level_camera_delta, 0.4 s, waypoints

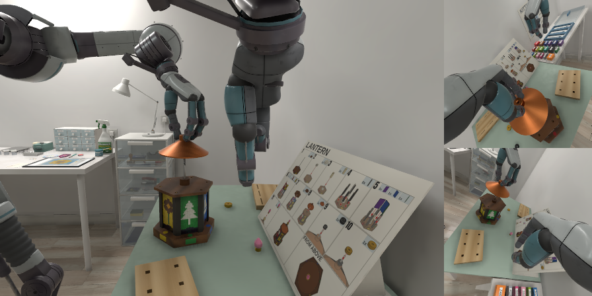R 38 88 327, 0 100 0, 19 0 98, 3, tips 22 41 153, 24 75 155, 9 54 93. L -101 81 647, -1 100 0, -90 -1 43, 17, tips 21 -37 153, 34 -73 155, 9 -75 154. Base. Camera 371, 0 18 98, 100 -2 0

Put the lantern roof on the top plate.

R500498502500500500501t500499500i500501500m500500500 L499525501499500500485t502476493i497513495m499510495 B500500500
